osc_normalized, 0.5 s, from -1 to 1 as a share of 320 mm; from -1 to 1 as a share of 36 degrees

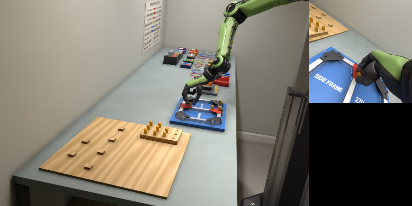R 170 -578 59, 6 -4 -100, 11 -99 5, 16, tips 15 31 125, 24 62 126, 6 62 126, -10 40 65. Base. Camera 1591 -343 592, -90 -26 -36, -31 95 7

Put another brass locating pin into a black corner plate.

[0.001, 0.002, 0.076, -0.002, -0.001, 0.082, 0.67, 0.000, 0.000, 0.000, 0.000, 0.000, 0.000, 0.000, 0.000, 0.000, 0.000, 0.000, 0.000, 0.000, 0.000, 0.000]
